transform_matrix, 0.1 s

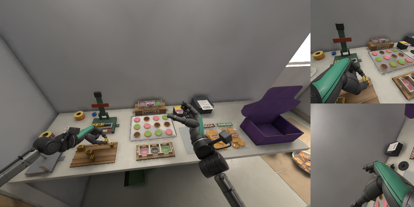R 454 -142 274, 71 68 17, 70 -71 -9, 96, tips 15 -12 123, 21 106 124, 4 106 125, -13 107 122, -28 104 102. L 474 204 87, 2 -60 -80, -100 -3 -1, 5, tips 15 -31 124, 16 -59 125, 6 -44 65, -10 -41 57, -21 -40 52. Base. Camera 108 -9 595, 77 -9 -63, -11 -99 1
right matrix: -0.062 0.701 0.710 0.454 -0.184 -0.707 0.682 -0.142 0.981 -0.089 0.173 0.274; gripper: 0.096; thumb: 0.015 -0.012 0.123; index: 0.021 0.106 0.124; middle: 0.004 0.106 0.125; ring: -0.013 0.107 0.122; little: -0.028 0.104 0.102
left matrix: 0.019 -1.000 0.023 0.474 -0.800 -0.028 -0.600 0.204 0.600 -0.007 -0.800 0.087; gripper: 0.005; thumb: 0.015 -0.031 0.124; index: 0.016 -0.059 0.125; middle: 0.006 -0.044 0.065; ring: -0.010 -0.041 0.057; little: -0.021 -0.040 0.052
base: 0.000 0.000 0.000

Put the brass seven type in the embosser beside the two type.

right matrix: -0.062 0.702 0.710 0.455 -0.184 -0.707 0.683 -0.142 0.981 -0.089 0.173 0.274
left matrix: 0.019 -1.000 0.025 0.524 -0.800 -0.030 -0.599 0.218 0.600 -0.009 -0.800 0.086; gripper: 0.000; thumb: 0.016 -0.047 0.119; index: 0.018 -0.045 0.120; middle: 0.006 -0.045 0.063; ring: -0.010 -0.042 0.056; little: -0.021 -0.041 0.051
